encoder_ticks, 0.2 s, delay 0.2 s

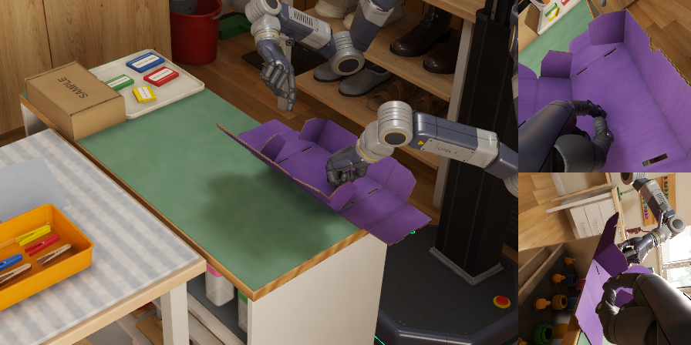R joints 66 29 -45 103 81 -95 -101, 455 -224 886, 59 24 -77, -15 97 19, 0, tips 33 78 94, 29 109 121, 6 40 64, -10 37 58, -22 37 55. L joints 42 59 -66 86 77 -85 -40, 495 134 857, -3 10 -99, -26 96 10, 0, tips 33 -78 95, 29 -110 121, 6 -40 64, -10 -37 59, -22 -37 54. Torso joints 509. Base. Camera 1479 1178 1954, -47 -65 -59, -82 57 1
2803,2379,1539,3216,2970,966,903,0,33,78,94,29,109,121,6,40,64,-10,37,58,-22,37,55,2520,2724,1295,3030,2920,1084,1595,0,33,-78,95,29,-110,121,6,-40,64,-10,-37,59,-22,-37,54,509,0,0,2048

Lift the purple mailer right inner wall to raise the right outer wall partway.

2877,2304,1543,3187,2991,909,621,0,33,78,94,29,110,121,5,40,64,-10,38,58,-21,38,55,2509,2730,1272,3022,2890,1075,1611,0,33,-78,94,25,-91,126,6,-40,64,-10,-37,59,-22,-36,55,508,0,0,2048
